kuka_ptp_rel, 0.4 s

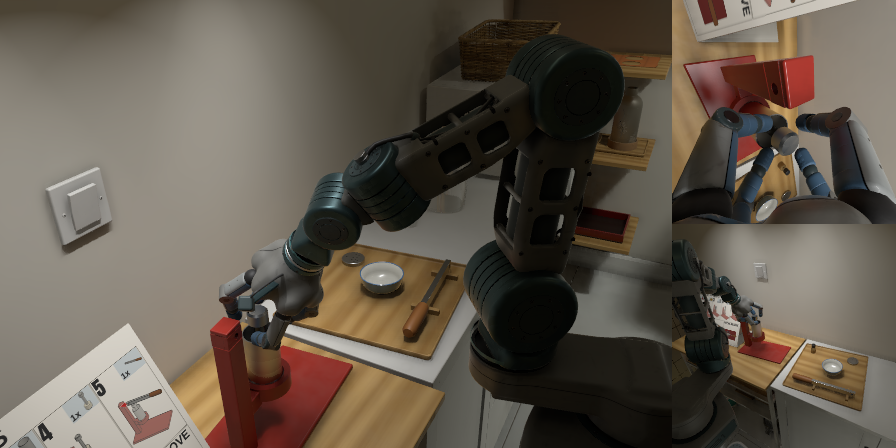R joints -19 -24 -13 140 25 23 71, 554 183 215, 59 0 -81, 58 -70 42, 48, tips 0 -33 157, 34 0 157, 0 34 157, -33 0 157. Torso joints 591. Camera 20 692 740, 53 -71 -46, -81 -58 -4

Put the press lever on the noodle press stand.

PTP_REL {A1 -1.34, A2 -3.26, A3 -7.22, A4 -0.52, A5 4.57, A6 8.03, A7 -1.56}
GRIP(48.0)
